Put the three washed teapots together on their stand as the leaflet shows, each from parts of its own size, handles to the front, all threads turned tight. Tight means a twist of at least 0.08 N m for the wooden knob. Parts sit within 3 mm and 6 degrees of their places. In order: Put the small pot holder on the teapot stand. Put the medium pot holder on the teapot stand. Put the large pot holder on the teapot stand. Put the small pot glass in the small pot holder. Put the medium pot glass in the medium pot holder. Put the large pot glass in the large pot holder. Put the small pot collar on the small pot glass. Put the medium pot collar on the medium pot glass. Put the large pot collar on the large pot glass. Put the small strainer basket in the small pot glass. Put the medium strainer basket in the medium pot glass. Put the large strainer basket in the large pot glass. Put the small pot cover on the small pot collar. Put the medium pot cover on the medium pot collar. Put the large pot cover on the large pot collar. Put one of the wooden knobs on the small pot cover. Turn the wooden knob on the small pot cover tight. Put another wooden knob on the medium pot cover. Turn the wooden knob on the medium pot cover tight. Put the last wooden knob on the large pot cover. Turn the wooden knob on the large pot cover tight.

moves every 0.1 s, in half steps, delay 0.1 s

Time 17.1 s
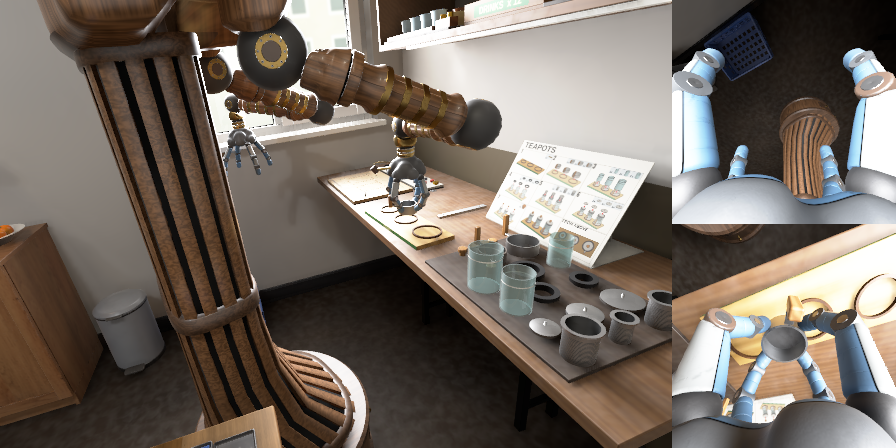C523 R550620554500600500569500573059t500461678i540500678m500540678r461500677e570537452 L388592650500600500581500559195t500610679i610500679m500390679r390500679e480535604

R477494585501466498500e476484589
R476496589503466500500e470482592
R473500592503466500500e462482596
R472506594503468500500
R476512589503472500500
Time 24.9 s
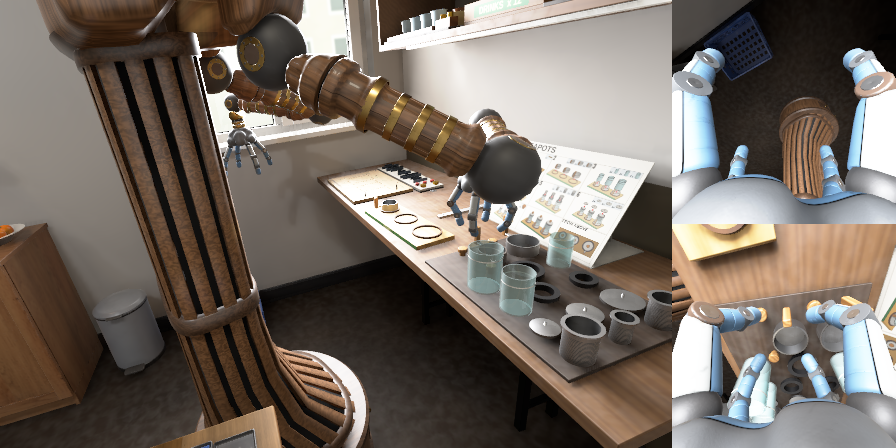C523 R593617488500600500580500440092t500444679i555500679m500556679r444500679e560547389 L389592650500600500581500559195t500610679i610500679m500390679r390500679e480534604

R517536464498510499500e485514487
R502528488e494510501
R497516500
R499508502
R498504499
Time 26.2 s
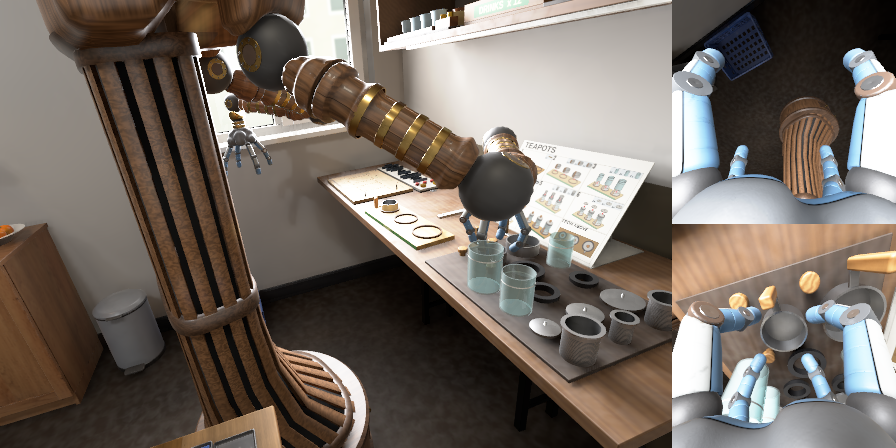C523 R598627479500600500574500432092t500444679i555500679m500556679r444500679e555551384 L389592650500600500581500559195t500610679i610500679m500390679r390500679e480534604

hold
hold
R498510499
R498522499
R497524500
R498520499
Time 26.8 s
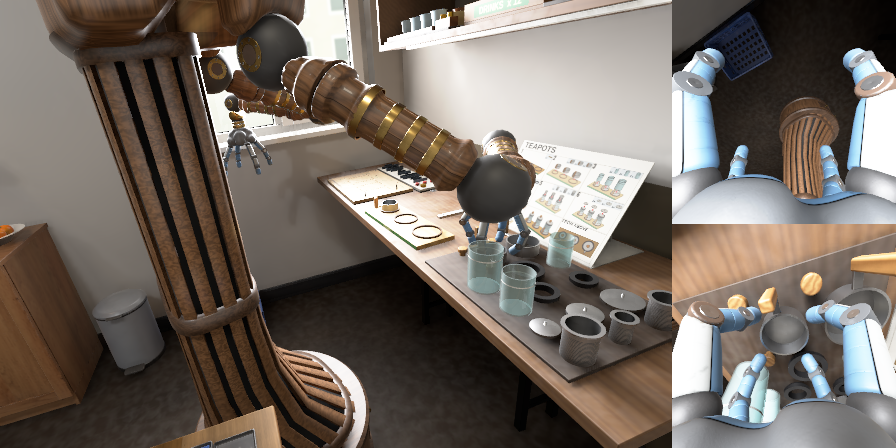C523 R597630480500600500574500433092t500444679i555500679m500556679r444500679e555552385 L389592650500600500581500559195t500610679i610500679m500390679r390500679e480535604

R498516499
R498510499t500502500i496500500m500497500r503500500
R498506499t500508500i491500500m500491500r509500500
R498504499t500512500i487500500m500488500r512500500
Rt500511500i494500500m500489500r511500500
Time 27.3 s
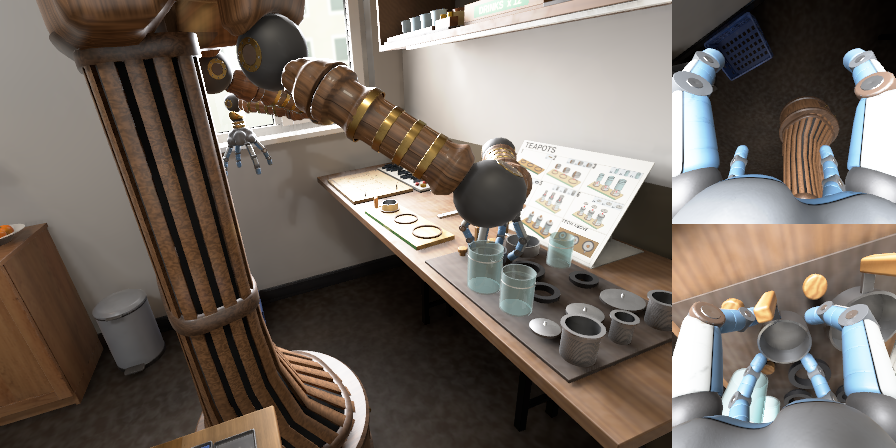C523 R597634480500600500574500432085t500447679i551500679m500552679r448500679e554554385 L389592650500600500581500559195t500610679i610500679m500390679r390500679e480534604

Rt500505500i499500500m500494500r506500500
Rt500502499i493500498m500494498r506500498
Rt500508496i483500494m500485494r514500494
Rt500514494i475501491m500477491r522500491
Rt500515494i475501490r523501491
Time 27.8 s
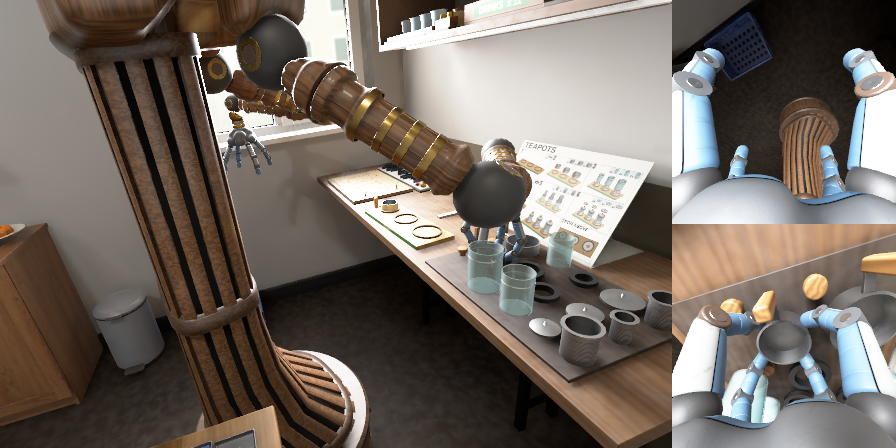C523 R597634480500600500574500432071t500454679i545499679m500545679r454499679e553554385 L389592650500600500581500559195t500610679i610500679m500390679r390500679e480535604

R499494502i476501491
R491474514501496498500e512488507
R481454529501490498500e523478513
R469454550500478500500m500478491e529480531
R461466566500468500500e532484550
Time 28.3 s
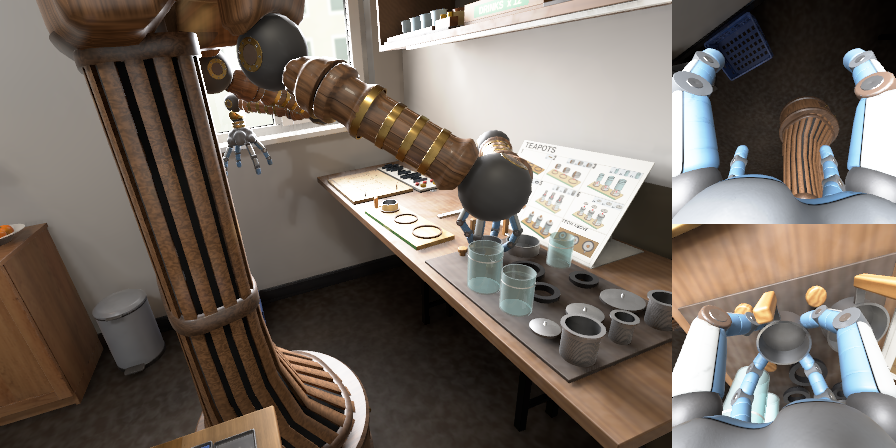C523 R595628484501600500578500437071t500455678i545500679m500545679r455500679e556552386 L389592649500600500581500559195t500610679i610500679m500390679r390500679e480534604

R459478572500464500500e531486554
R461486569502464501500e528488554
R463488563502464501500e526488553
R466490557500464500500e523488553
R467492556500464500500e520488551
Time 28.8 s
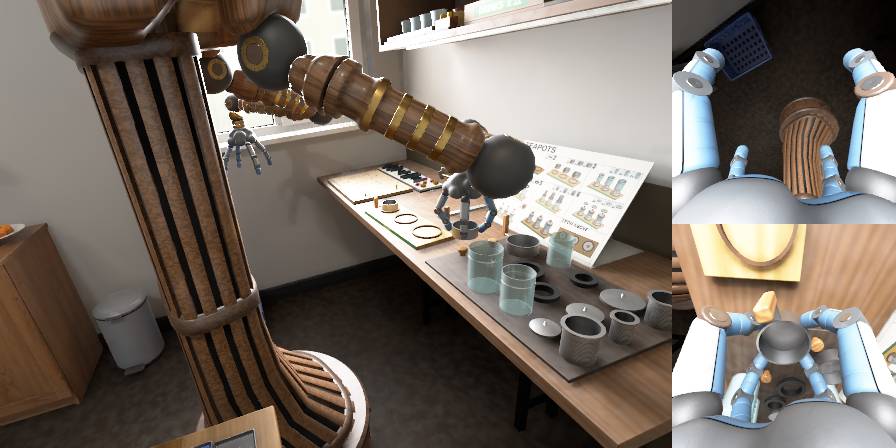C523 R584623504500600500595500467071t500455678i545500679m500545679r455500679e564548400 L389592650500600500581500559195t500610679i610500679m500390679r390500679e480535604

R468492554502464501500e518488551
R468492554502464501500e518486551
R469494553502464501500e516488552
R468494551502464501500e514488553
R468494551503464500500e511488553
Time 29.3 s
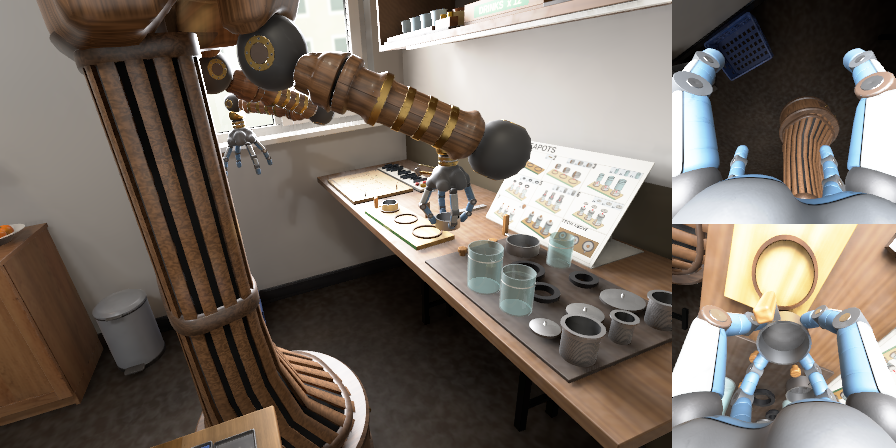C523 R576622519499600500600501503071t500455678i545500679m500545679r455500679e569544414 L389592650500600500581500559195t500610679i610500679m500390679r390500679e480535604

R469494553501464498500e511488556
R471494551500464500500e508488559
R469494553502464501500e507488558
R468494554503464500500e506488559
R468496554501464498500e503488562
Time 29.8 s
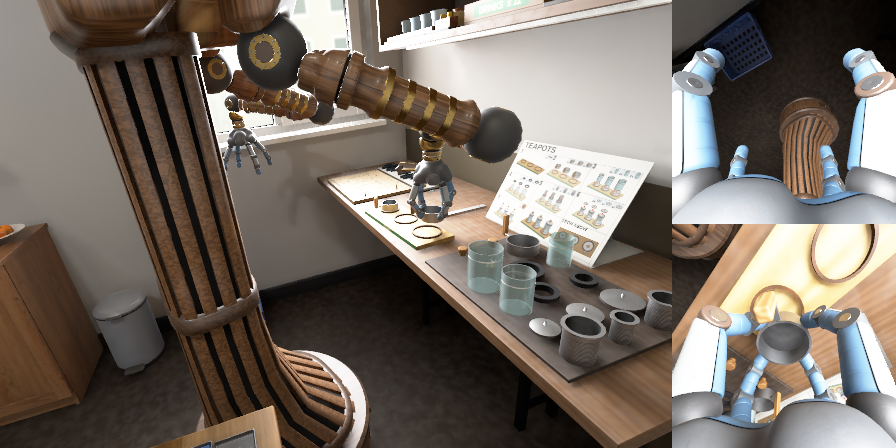C523 R567621535499600500593500538071t500455678i545500679m500545679r455500679e572540429 L388592650500600500581500559195t500610679i610500679m500390679r390500679e480534604

R466494557500464500500e499488567
R463496560502464501500e497488570
R462500562502466501500e493490572
R460504568501466498500e487492578
R459510572503466500500e482496581
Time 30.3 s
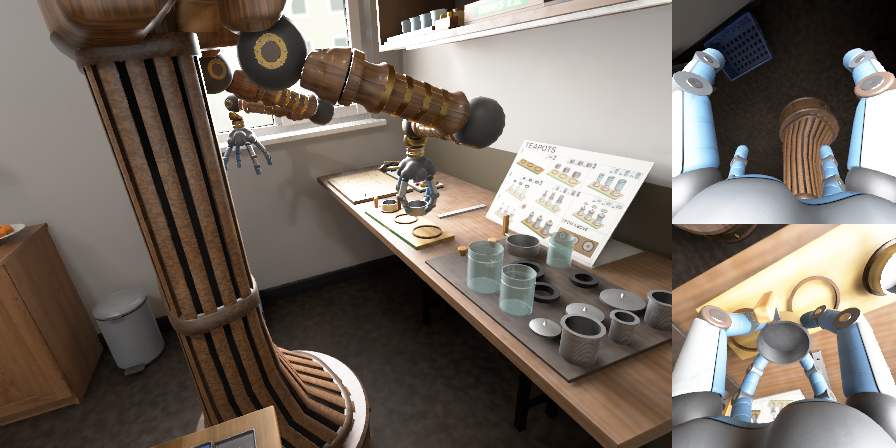C523 R557621552499600500574501567071t500455678i545500679m500545679r455500679e571537448 L388592650500600500581500559195t500610679i610500679m500390679r390500679e480534604

R467520559502474501500
R477528538501484498500
R488526518503492500500
R496518502
R501510496
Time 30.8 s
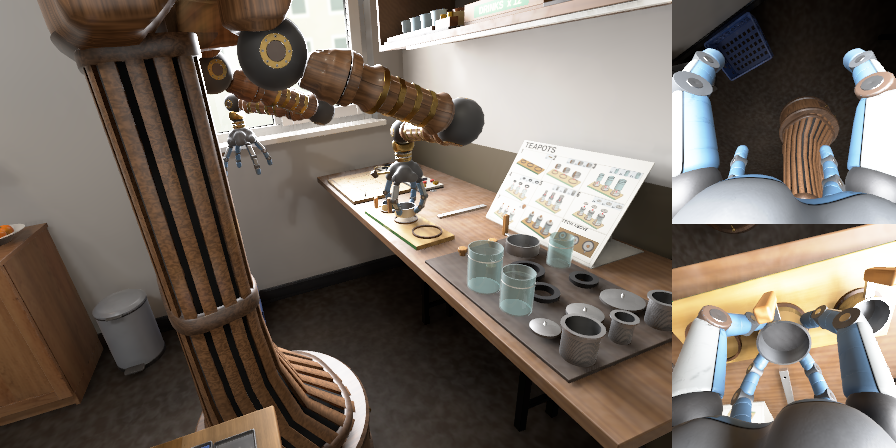C523 R551628565499600500561501579071t500455678i545500679m500545679r455500679e567538463 L388592650500600500581500559195t500610679i610500679m500390679r390500679e480535604

R500504497
R498502499
hold
R500498497
hold
hold
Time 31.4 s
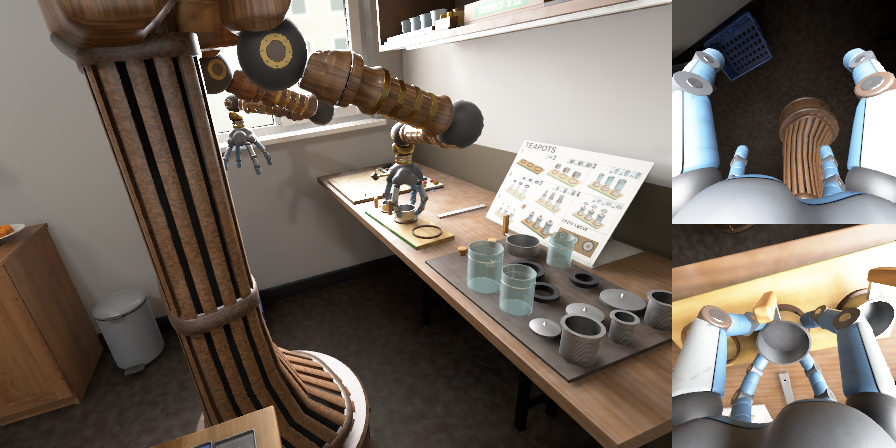C523 R551629565499600500561500579071t500455678i545500679m500545679r455500679e566539463 L388592650500600500581500559195t500610679i610500679m500390679r390500679e480534604

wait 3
R501498496
hold
hold
Ri476500491m501478492
hold
R497498497
R497500497498500499500
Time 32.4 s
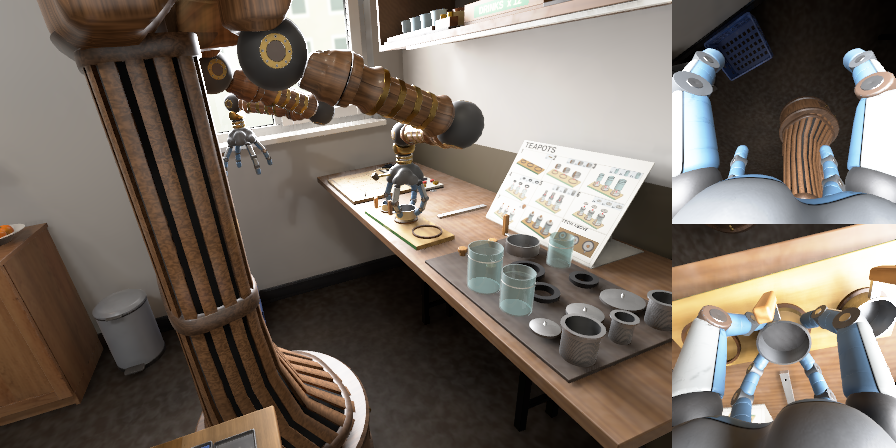C523 R551629564499600501561500579071t500455678i545499679m500545679r455500679e566539462 L388592650500600500581500559195t500610679i610500679m500390679r390500679e480535604

R496504499
R498506499
R500508497
R500508497
R497508497
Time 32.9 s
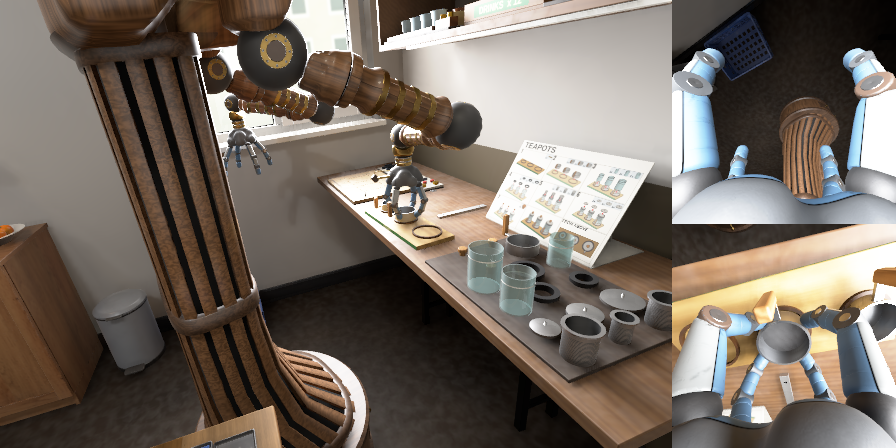C523 R550631564500600500561500579071t500455678i545499679m500545679r455500679e565540463 L388592650500600500581500559195t500610679i610500679m500390679r390500679e480535604

R497506497
R500506497501500498500
hold
hold
hold
Rt500507498i488500496m500489496r512500496
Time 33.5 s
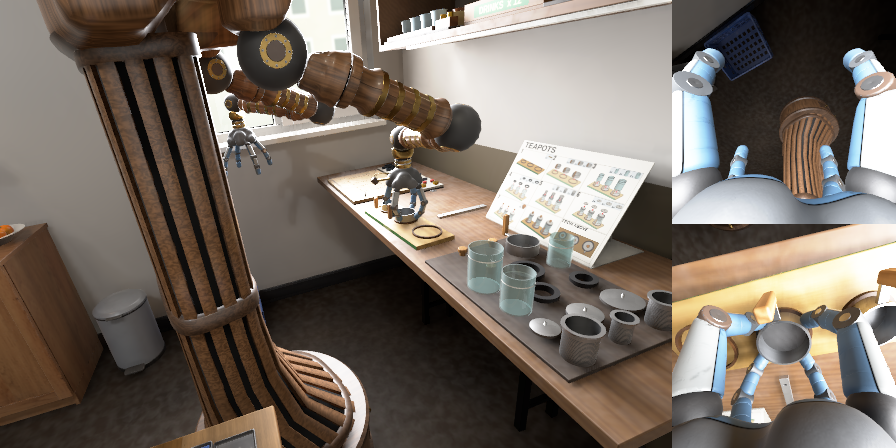C523 R550633565500600500561500579070t500455678i545499679m500545679r455500679e565541463 L388592650500600500581500559195t500610679i610500679m500390679r390500679e480534604

R500498497t500500501i499500500m500499500r501500500
Rt500499500i501500500m500501500r499500500
Rt500499500i501500500m500501500r499500500
Rt500498499i501500500m500502500r498500500
Rt500498500i502500500m500502500r498500500
Rt500492500i510500500m500508500r492500500
Ri509501500
Ri506501499
R498492499i501501499e501490508
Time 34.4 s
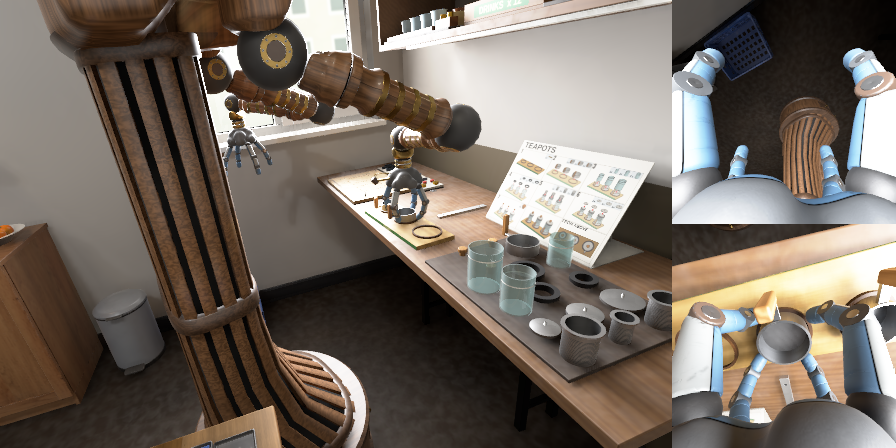C523 R550633564500600500561500579090t500445679i556500679m500555679r446500679e565541463 L388592650500600500581500559195t500610679i610500679m500390679r390500679e480535604

R500468497t500494500i505500500m500506500r494500500e508480506
R504442493500502500500t500494500i506500500m500506500r494500500e514474499
R523434472500508500500e522474477
R544438450500514500500e525476454
R560456433499520502500e524484437
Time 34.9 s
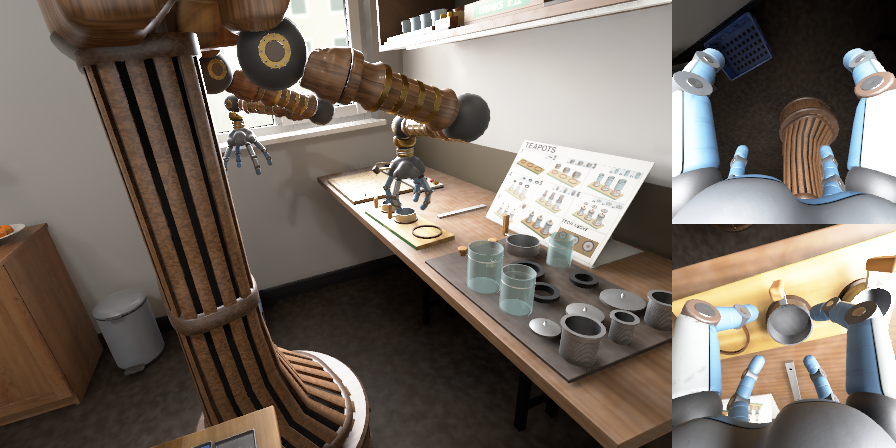C523 R554621561501600500564499576102t500439679i561500679m500561679r439500679e569535460 L388592650500600500581500559195t500610679i610500679m500390679r390500679e480534604

R570474425499524502500e520492431
R571484424499526502500e516496430
R568482424500526500500e512496429
R568482424498528499500e509494432
R569482422497530500500e507494435
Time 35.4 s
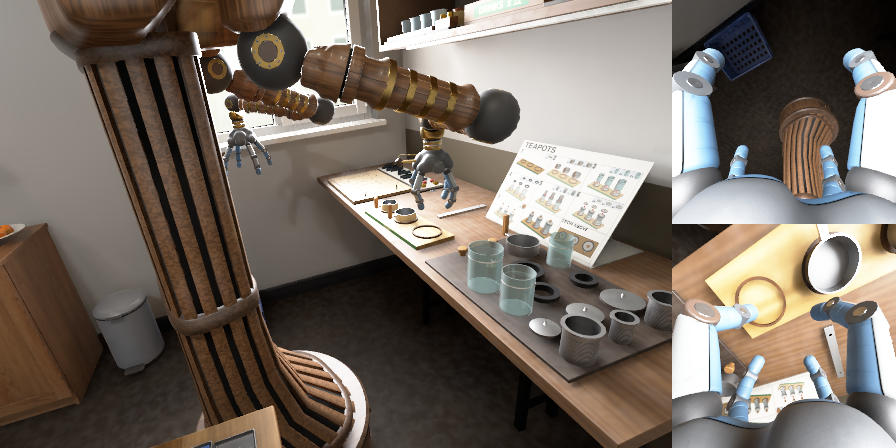C523 R573614541500600500581500559103t500439679i562500679m500561679r439500679e574533438 L389592650500600500581500559195t500610679i610500679m500390679r390500679e480534604

R571482424499530502500e504494436
R571482424500530500500e503494437
R571484424498532499500e500494440
R569482422498532499500e498494446
R568482424500530500500e496492448
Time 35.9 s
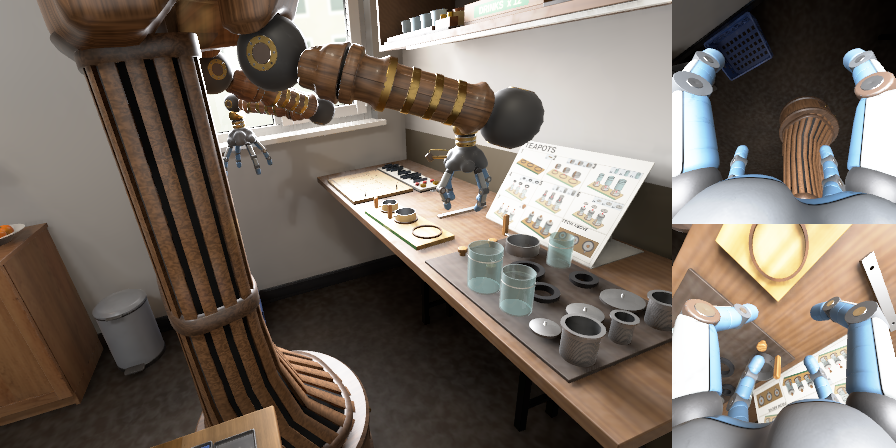C523 R593609520500600500595500532103t500439679i562500679m500561679r439500679e575531419 L389592650500600500581500559195t500610679i610500679m500390679r390500679e480535604

R570482425500530500500e495492452
R570482425500530500500e494494456
R568484424500528500500e495492459
R568490424498526499500e495490465
R566500427498526499500e495496472
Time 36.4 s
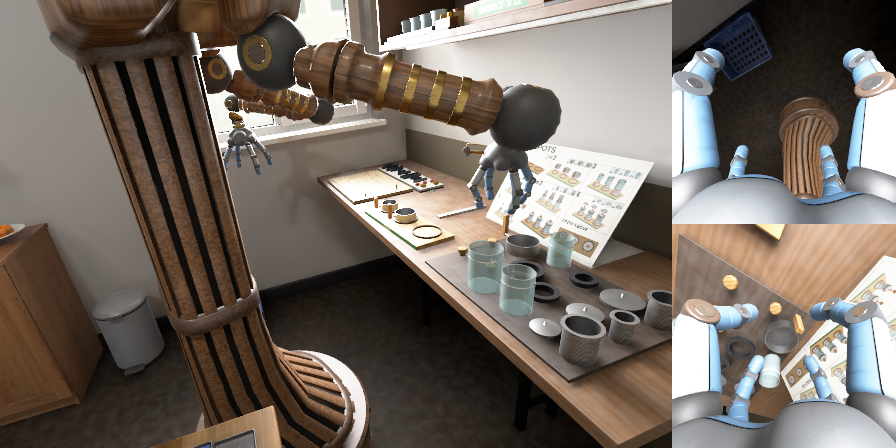C523 R613605499499600500600501504103t500439679i562500679m500561679r439500679e573529403 L389592650500600500581500559195t500610679i610500679m500390679r390500679e480534604

R550536446498524499500e490516487
R532572464498522499500e487534503
R515582482498516499500e487538510
R505572491500510497500e489536514
R498550499e491528514
